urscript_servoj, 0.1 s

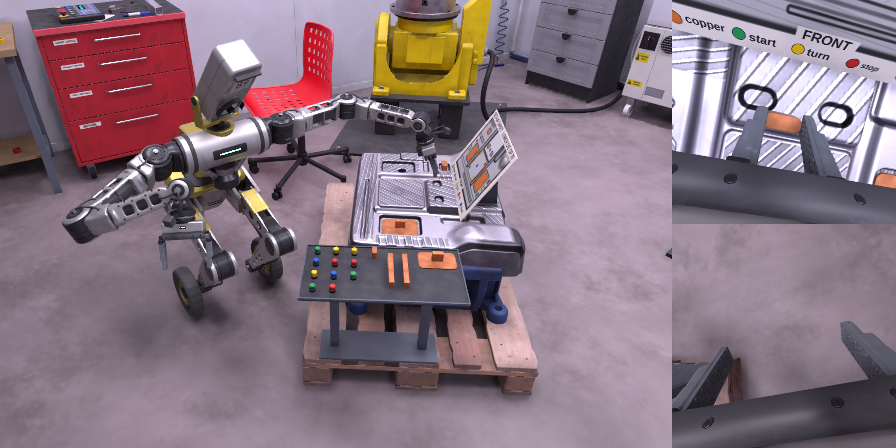R joints 64 64 -53 135 64 -109 89, 388 -283 613, 39 -23 -89, -50 -87 0, 110. L joints 81 98 -87 64 88 -64 17, 309 754 549, 24 28 -93, 76 -65 1, 33. Torso joints 12. Base. Camera 1522 -571 1505, -67 47 -57, 58 82 -1
servoj([1.1215, 1.1180, -0.9259, 2.3629, 1.1100, -1.9025, 1.5528]) # right
rq_move(0) # right
servoj([1.4060, 1.7020, -1.5247, 1.1145, 1.5368, -1.1109, 0.3051]) # left
rq_move(178) # left
set_torso([0.012])
set_base([0.000, 0.000, 0.0000])

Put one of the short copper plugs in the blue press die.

servoj([1.3795, 1.6667, -1.5717, 0.9604, 1.6324, -1.0451, 0.1708]) # left
rq_move(255) # left
set_base([0.000, 0.000, -0.0001])
